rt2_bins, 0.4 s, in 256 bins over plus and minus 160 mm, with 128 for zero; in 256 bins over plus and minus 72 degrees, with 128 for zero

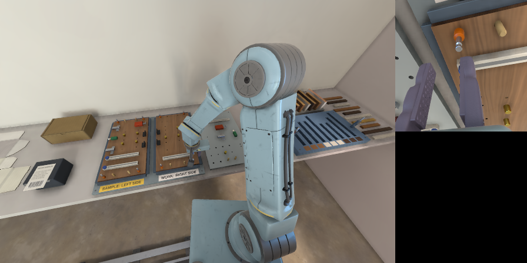R 366 220 71, 0 0 -100, -21 98 0, 27. Base. Head 2 49. Camera 17 187 655, 65 2 -76, 3 -100 0

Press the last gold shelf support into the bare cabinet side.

0 153 44 125 127 128 128 159 128 128 128 128 128
